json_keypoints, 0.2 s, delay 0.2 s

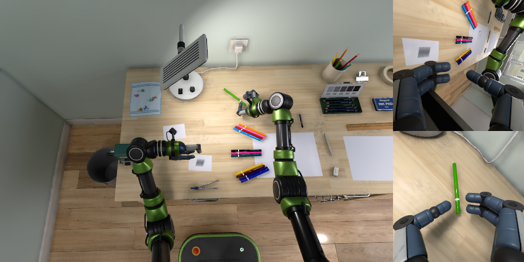R 853 -116 43, 69 31 -66, 66 -64 39, 24, tips 0 -21 129, 12 20 131, -12 20 131. L 563 112 152, 3 -77 -64, 1 -64 77, 26, tips 0 22 129, 12 -21 130, -12 -21 130. Camera 296 117 1076, 36 0 -93, -3 -100 -1
{"right": {"points": [771.1, -152.7, 121.8, 838.9, -101.8, 34.2, 867.9, -130.0, 51.2], "thumb": [0.0, -20.9, 129.5], "index": [11.5, 20.1, 131.0], "middle": [-11.5, 20.1, 131.0]}, "left": {"points": [559.6, 204.0, 228.6, 563.4, 97.3, 169.3, 563.2, 126.5, 134.2], "thumb": [0.0, 21.9, 129.0], "index": [11.5, -21.0, 130.2], "middle": [-11.5, -21.0, 130.2]}}

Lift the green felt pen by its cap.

{"right": {"points": [784.6, -154.5, 88.1, 853.0, -103.5, 0.9, 882.1, -131.8, 18.3], "thumb": [0.0, -21.4, 129.5], "index": [11.5, 20.3, 131.1], "middle": [-11.5, 20.3, 131.1]}, "left": {"points": [559.6, 204.0, 228.3, 563.4, 97.2, 169.2, 563.1, 126.7, 133.8], "thumb": [0.0, 22.0, 129.0], "index": [11.5, -21.2, 130.4], "middle": [-11.5, -21.2, 130.4]}}
